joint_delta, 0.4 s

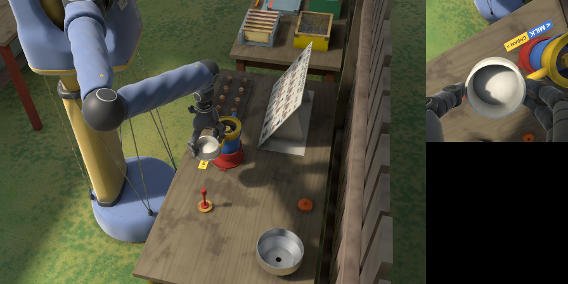R joints 89 72 -107 129 -76 -12 97, 509 -423 228, 0 0 -100, 66 75 0, 94, tips 0 -62 177, 15 55 178, -15 53 178. Torso joints 880. Base. Camera 699 -1681 1507, -9 70 -71, 100 9 -4

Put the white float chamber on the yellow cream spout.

R539376481498499526573485t500515500i500488500m500488500 B500500500
